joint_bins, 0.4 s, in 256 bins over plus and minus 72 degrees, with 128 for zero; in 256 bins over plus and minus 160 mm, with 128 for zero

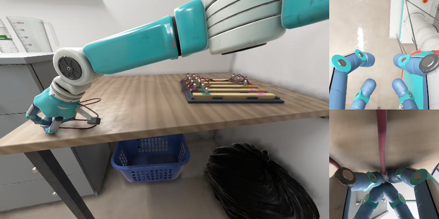R joints 84 2 -84 57 84 -30 -45, 502 221 17, 22 68 -70, -51 69 51, 1, tips 0 -11 119, 13 0 121, 0 4 116, -5 0 116. L joints 150 92 -111 134 -39 93 18, 232 280 309, -17 0 -99, 70 -71 -12, 34, tips 0 24 123, 24 0 123, 0 -24 123, -24 0 123. Torso joints 366. Base. Head -14 29. Camera 165 -23 203, 85 -22 -48, -25 -97 0

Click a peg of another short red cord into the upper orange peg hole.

131 131 128 133 126 127 134 0 128 128 128 128 128 128 128 128 128 128 128 128 128 128 128 128 128 128 128 70 128 128 128 128 128 128 128 128 128 128 128 128 128 128 128 128 128 128
